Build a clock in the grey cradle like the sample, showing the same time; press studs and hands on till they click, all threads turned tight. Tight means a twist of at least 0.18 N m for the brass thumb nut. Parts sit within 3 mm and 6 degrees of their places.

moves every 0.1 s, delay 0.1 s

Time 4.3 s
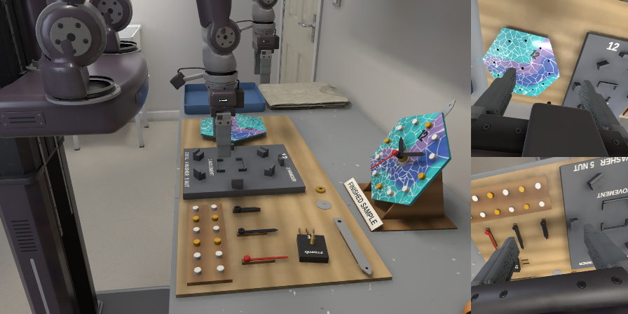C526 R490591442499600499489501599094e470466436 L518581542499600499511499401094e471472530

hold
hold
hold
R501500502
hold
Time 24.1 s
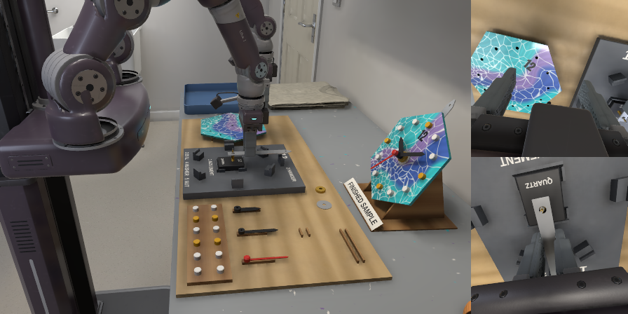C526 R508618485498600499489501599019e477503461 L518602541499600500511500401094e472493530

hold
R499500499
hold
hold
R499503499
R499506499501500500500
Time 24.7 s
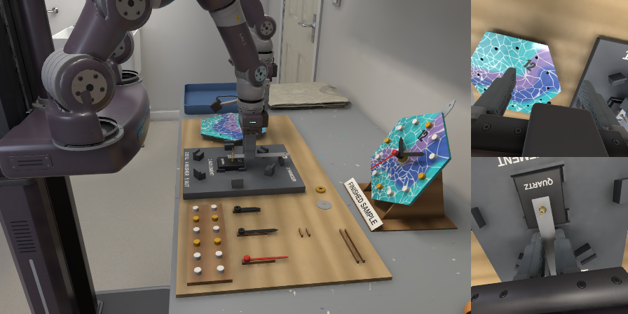C526 R508621485498600499489500599019e477504461 L518602541499600500511500401094e472493530

R499507499
R500505499
hold
R499500499
hold
hold
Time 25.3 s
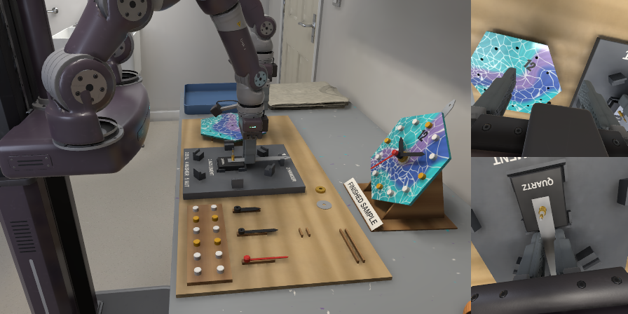C526 R508622485499600500489500599019e478506462 L518602541499600500511500401094e472493530

R499500499500500500513
hold
hold
R499499500
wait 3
R499494499 L498500504500506500460
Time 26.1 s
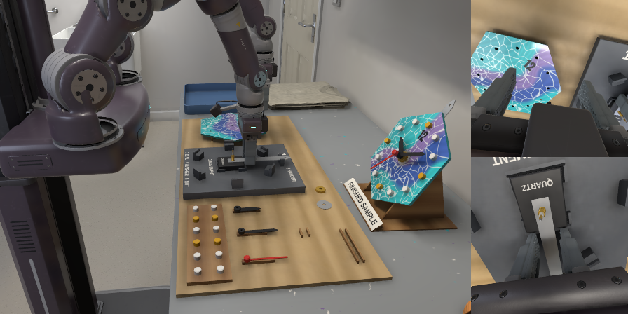C526 R508623485499600500489500599032e478506462 L518602541499600500511500401094e472493530

R499488499 L497502510500514500460
R499480499 L496506520500526500465
R497474502500498500518 L495509528500537500500
R489474517499488501500 L494512533500543500500
R478480535499477501500 L493513534501545499500
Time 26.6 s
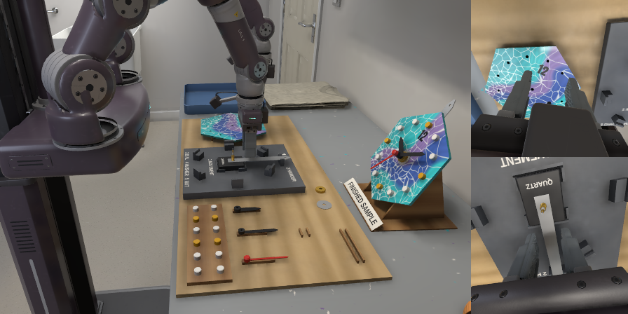C526 R507614486499600500487500599050e473500461 L517605551499600499469499405051e473496537

R471492547500468500500 L493514535501546499500
R467503552501464500500 L493514535501546500500
R465510554501463500500 L494514535501546500500
R466513553501464500500 L494513535501547500500
R467516550501465500500 L494513534501547500500
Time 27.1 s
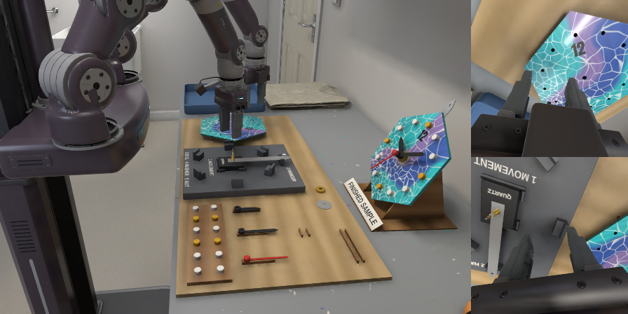C526 R492613511499600499434500575050e464505476 L514613569499600499409499458051e473503549

R470519545501468501500 L493513534501546500500
R480520530501479501500 L494513533501544500500
R490520514501490500500 L494514530501541500500
R496513504 L496514521501530499500
L497513512501518499500
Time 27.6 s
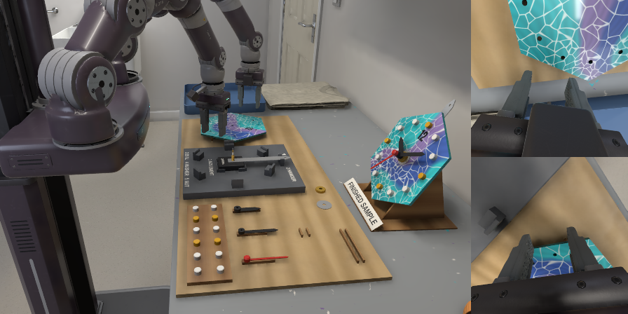C526 R482623527499600498410500544050e460515485 L511621586499600500406499534051e473512559

R499499499501500500500 L498508504501508500500
L499503500
L500499499
hold
hold
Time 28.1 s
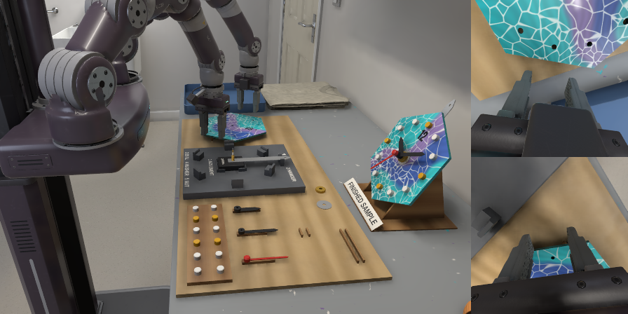C526 R482623527499600499410499544050e460515485 L511624588499600500410499544051e474514560

hold
L499498498
L498497498
hold
L499498499
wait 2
R501505499 L499504498
R501510500 L499509496
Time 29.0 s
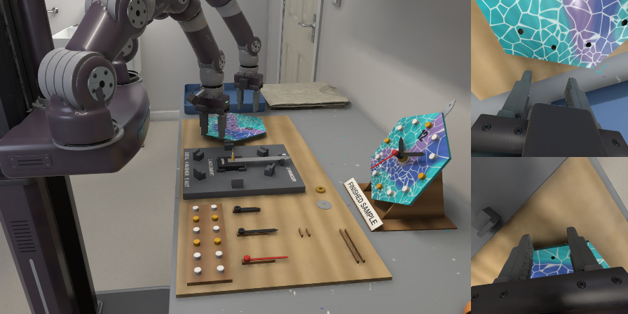C526 R482625527499600499410499544050e460515485 L510625588499600500410499544051e474514560

R502514501 L500513495499500499500
R502514502 L500513495
R502510503 L497509493
R502504505 L496503492
R502500505 L496499492
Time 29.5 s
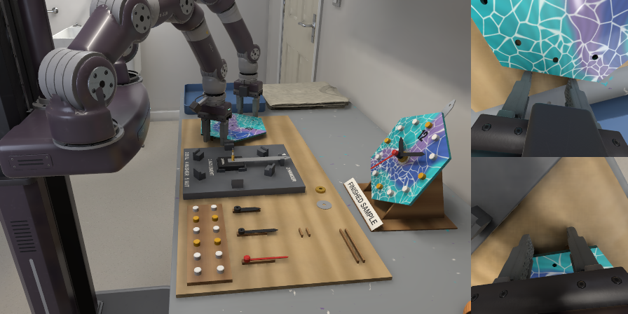C526 R483630529499600499410499544050e461521488 L510630585500600499410500544051e475517560

R502498505 L496498493
R502498504 L497499494
hold
hold
R502494504 L496497494
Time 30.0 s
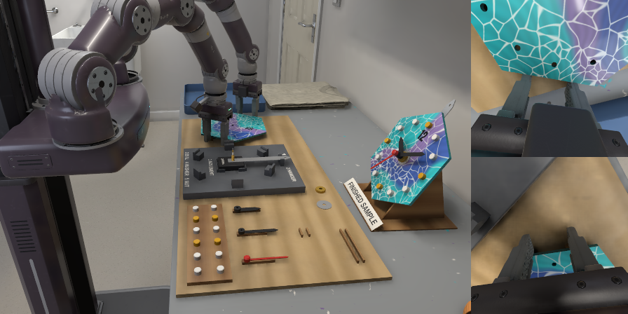C526 R484630530498600498410499544050e462522488 L510629585501600501410500544051e475516559

R502489504 L496492494
R503483501502499499500 L495486492499499501500
R503478497502498499500 L494481488499498501500
R504470489502497499500 L493474481498497502500
R506465481502495499500 L492469474498495502500
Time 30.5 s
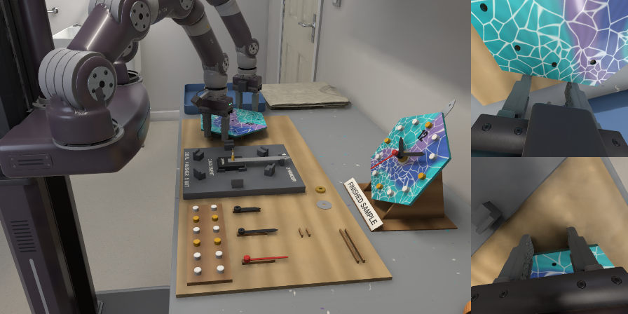C526 R484621525498600498409499541050e461515485 L509619581501600501409500541051e473509556

R508467471502493499500 L490471466498493501500
R510474463501492500500 L488478458498491501500
R511482458501491500500e507472476 L487486453498490501500e495487486
R512488456501490499500 L487492451498490502500
R512492456502490499500 L487495450498489501500
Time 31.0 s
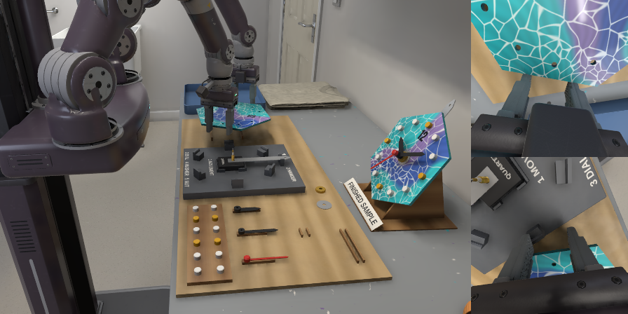C526 R489612503498600498404498527050e463499472 L505611562501600501404500526051e468496544

R512493455502490499500 L486496449498489501500
R512493456502489499500 L487496448498489501500
R512494456501489499500 L486497448498489502500
R512495457501489498500 L487498448497489501500
R512496458501489498500 L487499447497489501500
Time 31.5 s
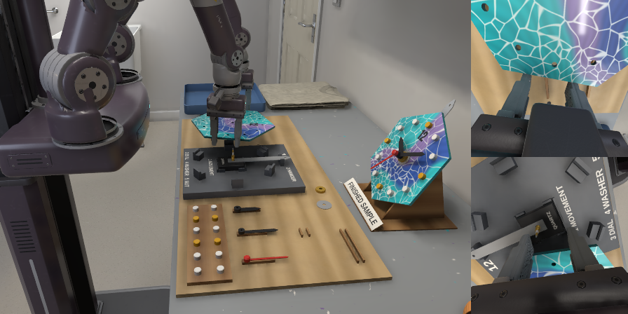C526 R494610478497600498400498509050e467493458 L499609539501600501400500508052e466491531

R512497458502489498500 L488499447498489501500
R512497459502489498500 L489499447498489501500
R511498461501490499500 L489500448498490501500
R510499466501491499500 L491500452497491500500
R507503479501493499500 L494504465497493500500
